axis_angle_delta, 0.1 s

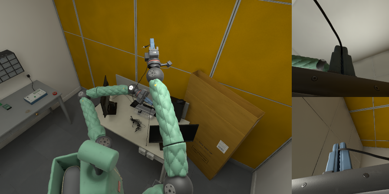R 453 366 1387, 14 88 46, 12 44 -89, 2. L 489 402 861, 52 -85 -8, 60 29 75, 2. Camera 199 -455 1793, 20 69 -69, 97 -25 3

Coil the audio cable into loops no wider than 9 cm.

right position: 0.4 -4.0 -3.0; rotation: -0.10 0.89 0.45 8.8; gripper: 0.0
left position: 0.4 -2.6 1.9; rotation: 0.45 -0.46 -0.77 7.8; gripper: 0.0
